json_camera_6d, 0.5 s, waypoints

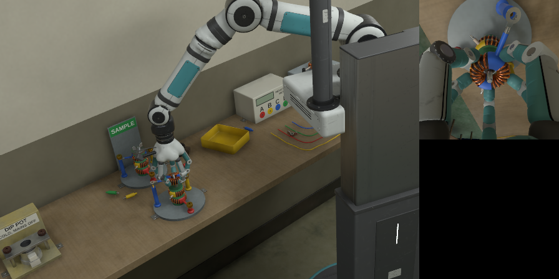R -121 127 1700, 14 85 51, 50 -51 70, 52, tips 0 -33 147, 33 -10 146, 20 29 146, -19 27 146, -31 -10 146. Base. Camera 1078, -14 -85 -51
{"arm": {"position": [-0.121, 0.127, 1.700], "rotation": [-0.854, -0.157, 0.496, 0.501, -0.506, 0.702], "gripper": 0.052, "thumb": [0.000, -0.033, 0.147], "index": [0.033, -0.010, 0.146], "middle": [0.020, 0.029, 0.146], "ring": [-0.019, 0.027, 0.146], "little": [-0.031, -0.010, 0.146]}, "base": [0.000, 0.000, 0.000]}

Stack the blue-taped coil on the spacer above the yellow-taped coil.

{"arm": {"position": [-0.118, 0.143, 1.709], "rotation": [-0.855, -0.163, 0.493, 0.501, -0.507, 0.702], "gripper": 0.037, "thumb": [0.000, -0.021, 0.142], "index": [0.020, -0.006, 0.141], "middle": [0.011, 0.016, 0.140], "ring": [-0.011, 0.015, 0.141], "little": [-0.017, -0.007, 0.140]}, "base": [0.000, 0.000, 0.000]}
